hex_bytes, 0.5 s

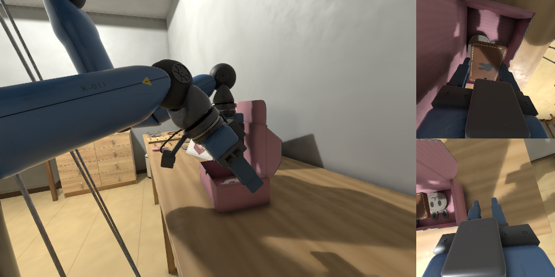R 69 145 335, 57 81 14, 24 0 -97, 28. L 49 152 537, 2 100 0, -97 2 -24, 67. Base. Camera 264, -1 18 98, 100 7 0

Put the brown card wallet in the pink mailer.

800800800800800800B408067FF8ED7E57FF800652800800800
